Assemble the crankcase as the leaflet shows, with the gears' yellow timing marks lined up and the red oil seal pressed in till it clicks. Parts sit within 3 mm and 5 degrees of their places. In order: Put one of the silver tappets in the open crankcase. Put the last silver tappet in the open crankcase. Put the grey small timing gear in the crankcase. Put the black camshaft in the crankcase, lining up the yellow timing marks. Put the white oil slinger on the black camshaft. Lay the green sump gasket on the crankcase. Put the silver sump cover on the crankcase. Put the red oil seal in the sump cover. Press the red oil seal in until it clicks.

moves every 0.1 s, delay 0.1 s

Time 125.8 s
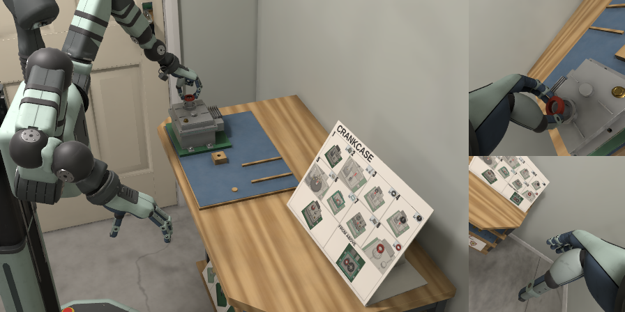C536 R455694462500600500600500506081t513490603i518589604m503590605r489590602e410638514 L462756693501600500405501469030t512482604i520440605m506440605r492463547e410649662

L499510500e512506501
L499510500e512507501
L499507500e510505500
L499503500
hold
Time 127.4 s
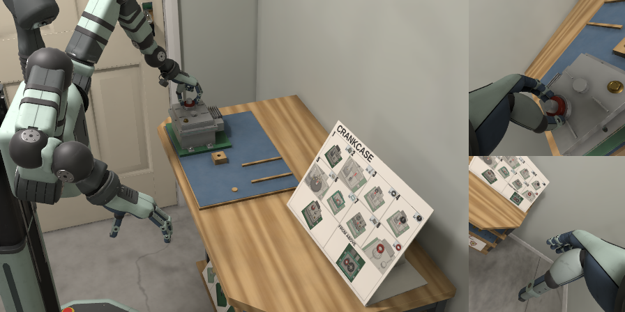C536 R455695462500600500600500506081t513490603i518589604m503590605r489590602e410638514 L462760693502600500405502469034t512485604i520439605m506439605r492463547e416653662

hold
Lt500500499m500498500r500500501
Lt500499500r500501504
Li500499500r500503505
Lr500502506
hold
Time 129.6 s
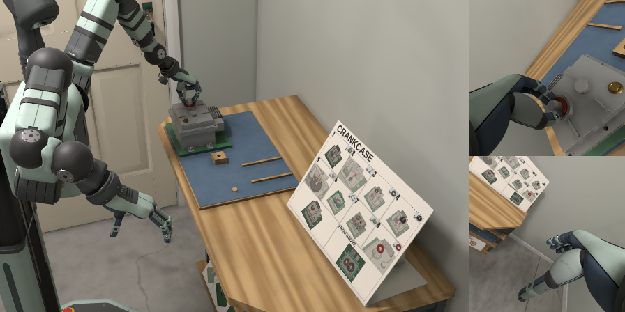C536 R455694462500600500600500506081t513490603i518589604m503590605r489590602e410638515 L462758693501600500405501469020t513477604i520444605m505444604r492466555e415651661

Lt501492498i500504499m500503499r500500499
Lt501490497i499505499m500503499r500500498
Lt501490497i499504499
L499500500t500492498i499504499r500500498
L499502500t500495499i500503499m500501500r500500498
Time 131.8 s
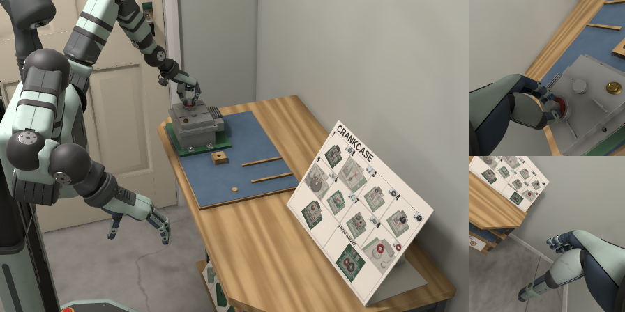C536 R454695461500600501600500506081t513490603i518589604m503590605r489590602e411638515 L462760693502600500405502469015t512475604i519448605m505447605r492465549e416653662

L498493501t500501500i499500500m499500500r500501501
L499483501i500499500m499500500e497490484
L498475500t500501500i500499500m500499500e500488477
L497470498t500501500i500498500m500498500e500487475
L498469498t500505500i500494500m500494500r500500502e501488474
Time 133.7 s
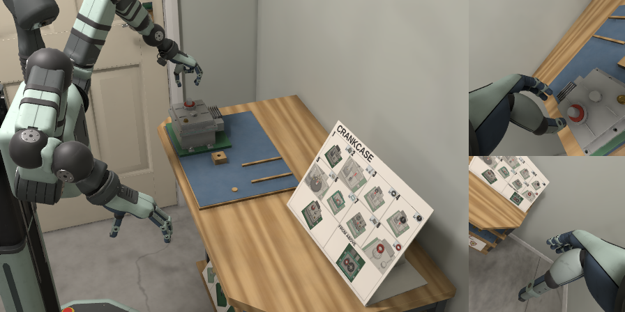C536 R455694462500600500600500506081t513490603i518589604m503590605r489590602e410638514 L462743693501600499405500469044t512489604i520433605m505432605r492466555e415645647

done
